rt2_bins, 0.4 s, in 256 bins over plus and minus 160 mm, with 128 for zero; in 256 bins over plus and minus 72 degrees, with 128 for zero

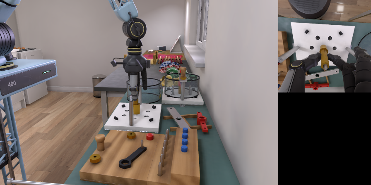R 546 219 120, -1 6 -100, -4 100 6, 13, tips 0 -21 175, 30 99 175, 0 16 178, -30 99 175. Camera 731 -689 406, -18 94 -29, 98 18 -1

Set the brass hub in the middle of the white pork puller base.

0 128 128 123 128 128 128 228 128 117 132 128 128 128 128 143 134 128 128 128
